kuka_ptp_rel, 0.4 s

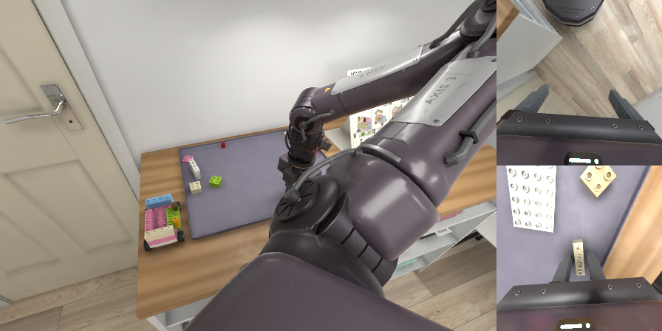R joints 39 135 -77 127 -49 11 24, 169 -525 23, 0 0 -100, -92 40 0, 28. L joints 121 21 -115 93 -76 28 158, 504 89 140, 0 0 -100, 0 100 0, 110. Torso joints 629. Base. Head -63 43. Camera 91 -76 545, 33 -65 -69, -89 -45 0

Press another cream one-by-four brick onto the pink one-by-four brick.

R: PTP_REL {A1 -0.02, A2 0.14, A3 0.17, A4 0.00, A5 -0.22, A6 0.39, A7 0.12}
R: GRIP(0.2)
